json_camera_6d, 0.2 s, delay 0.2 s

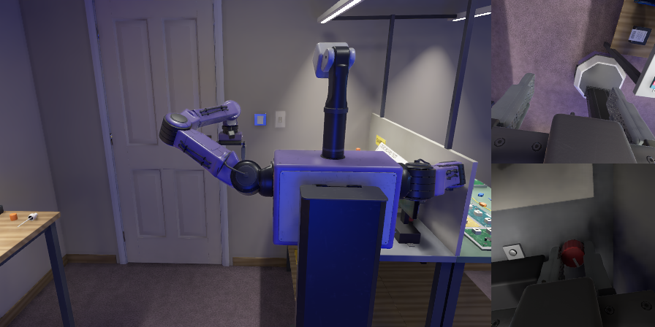R 767 245 1576, 3 95 30, 100 -2 -3, 28. L -62 -11 1438, 1 96 29, 100 2 -9, 94. Base. Camera 731, -1 -96 -29
{"right": {"position": [0.767, 0.245, 1.576], "rotation": [0.022, -0.297, 0.955, 0.999, -0.022, -0.030], "gripper": 0.028}, "left": {"position": [-0.062, -0.011, 1.438], "rotation": [0.087, -0.290, 0.953, 0.996, 0.016, -0.086], "gripper": 0.094}, "base": [0.000, 0.000, 0.000]}

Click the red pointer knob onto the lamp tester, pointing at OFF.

{"right": {"position": [0.763, 0.176, 1.556], "rotation": [0.022, -0.292, 0.956, 0.991, -0.120, -0.059], "gripper": 0.000}, "left": {"position": [-0.062, -0.012, 1.438], "rotation": [0.087, -0.291, 0.953, 0.996, 0.016, -0.086], "gripper": 0.094}, "base": [0.000, 0.000, 0.000]}
